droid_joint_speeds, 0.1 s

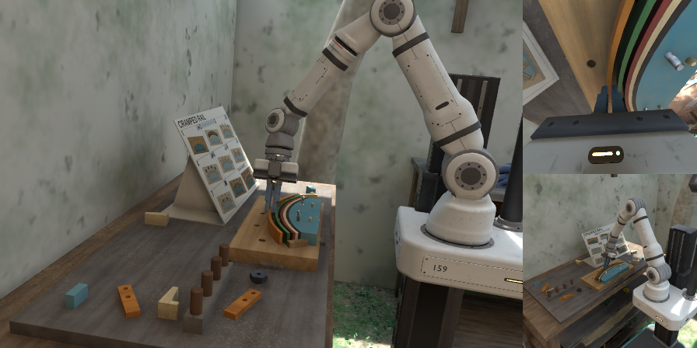R joints 96 27 118 31 43 55, 96 -451 87, 36 3 -93, -9 100 -1, 6. Torso joints 469. Base. Camera 1165 -223 457, -94 -23 -25, -26 96 7

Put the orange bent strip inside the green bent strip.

[0.00, 0.00, 0.00, 0.00, 0.00, 0.00, 0.84, 0.000, 0.000, 0.000, 0.00]
